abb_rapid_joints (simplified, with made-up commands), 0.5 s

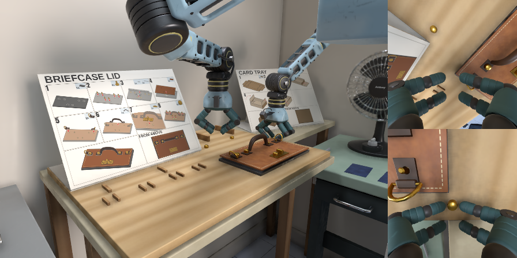R joints 76 43 -124 103 -115 51 -108, 376 -197 11, 0 0 -100, 100 0 0, 19, tips 19 -17 109, 19 18 109, -19 18 109, -19 -18 109. L joints 60 36 -90 107 -119 80 -69, 390 99 94, 0 0 -100, -78 -62 0, 19, tips 19 18 109, 19 -18 109, -19 -18 109, -19 18 109. Torso joints 830. Base. Camera -135 660 314, 72 -64 -26, -67 -75 -1
T_ROB_R: MoveAbsJ [76.3,43.3,-124.4,103.0,-114.7,51.0,-108.2], v10, fine, tool0;
T_ROB_R: g_MoveTo 19.4;
T_ROB_R: Set_thumb [18.6,-17.3,109.1];
T_ROB_R: Set_index [18.6,18.2,109.2];
T_ROB_R: Set_middle [-18.6,18.3,109.1];
T_ROB_R: Set_ring [-18.6,-18.1,109.0];
T_ROB_L: MoveAbsJ [60.1,36.3,-90.1,106.7,-118.8,80.3,-68.6], v10, fine, tool0;
T_ROB_L: g_MoveTo 19.1;
T_ROB_L: Set_thumb [18.6,17.7,108.6];
T_ROB_L: Set_index [18.6,-17.6,108.6];
T_ROB_L: Set_middle [-18.6,-17.5,108.9];
T_ROB_L: Set_ring [-18.6,17.8,109.1];
Set_torso [830.1];
Set_base [0.0,0.0,0.0];

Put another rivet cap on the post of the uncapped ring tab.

T_ROB_R: MoveAbsJ [76.6,43.1,-124.9,103.0,-114.6,50.6,-108.0], v10, fine, tool0;
T_ROB_R: g_MoveTo 9.7;
T_ROB_R: Set_thumb [18.6,-12.8,109.0];
T_ROB_R: Set_index [18.6,13.2,109.1];
T_ROB_R: Set_middle [-18.6,13.3,109.1];
T_ROB_R: Set_ring [-18.6,-13.0,109.0];
T_ROB_L: g_MoveTo 19.5;
T_ROB_L: Set_index [18.6,-17.8,108.7];
T_ROB_L: Set_middle [-18.6,-17.8,109.0];
T_ROB_L: Set_ring [-18.6,17.6,109.0];
